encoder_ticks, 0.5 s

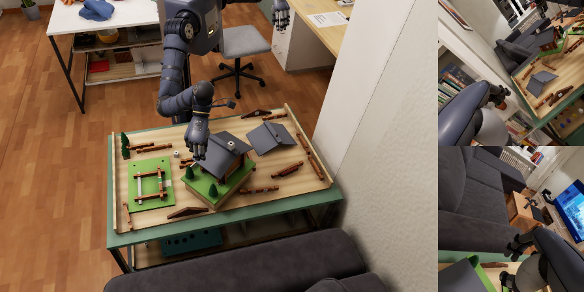R joints 13 48 32 102 7 -108 47, 398 -663 294, 6 -5 -100, 15 -99 6, 23, tips 15 28 124, 24 66 125, 6 66 125, -10 40 66, -21 39 60. L joints 30 66 -6 135 99 -71 -6, 389 190 379, 13 -22 -97, -48 84 -26, 96, tips 15 12 123, 21 -106 124, 4 -106 125, -13 -107 122, -28 -104 102. Torso joints 719. Base. Camera 761 -1304 1144, -28 61 -74, 91 42 -1
2197,2596,2411,3208,2127,816,2578,23,15,28,124,24,66,125,6,66,125,-10,40,66,-21,39,60,2393,2796,1979,3582,3170,1235,1977,96,15,12,123,21,-106,124,4,-106,125,-13,-107,122,-28,-104,102,719,0,0,2048

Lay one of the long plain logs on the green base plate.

2277,2629,2295,3222,2316,887,2347,24,15,28,124,24,66,125,6,66,125,-10,40,65,-21,39,60,2392,2796,1979,3581,3170,1235,1977,96,15,12,123,21,-106,124,4,-106,125,-13,-107,122,-28,-104,102,719,0,0,2048
